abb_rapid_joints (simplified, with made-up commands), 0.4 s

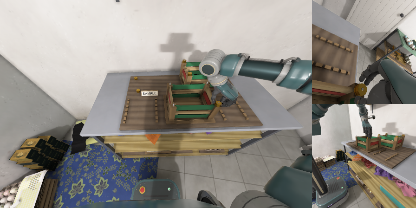R joints 115 56 -118 110 87 -115 158, 448 -336 964, -1 0 -100, -34 -94 0, 31, tips 15 24 124, 24 70 126, 6 70 125, -10 41 60, -22 41 54. Torso joints 641. Base. Camera 129 -29 1359, 63 0 -77, -2 -100 -2
MoveAbsJ [115.2,56.0,-118.1,110.0,87.0,-114.7,157.7], v10, fine, tool0;
g_MoveTo 30.8;
Set_thumb [15.3,24.0,124.2];
Set_index [24.1,69.8,125.6];
Set_middle [6.3,69.9,125.2];
Set_ring [-9.6,41.0,59.9];
Set_little [-22.1,40.9,53.9];
Set_torso [640.8];
Set_base [0.0,0.0,0.0];

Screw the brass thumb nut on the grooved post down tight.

MoveAbsJ [116.4,58.6,-118.2,115.6,79.9,-112.3,146.8], v60, fine, tool0;
g_MoveTo 31.0;
Set_thumb [15.4,23.5,124.3];
Set_index [24.1,70.1,125.6];
Set_middle [6.3,70.0,125.2];
Set_ring [-10.6,41.6,64.2];
Set_little [-21.2,39.1,58.1];
Set_base [0.1,0.0,0.0];
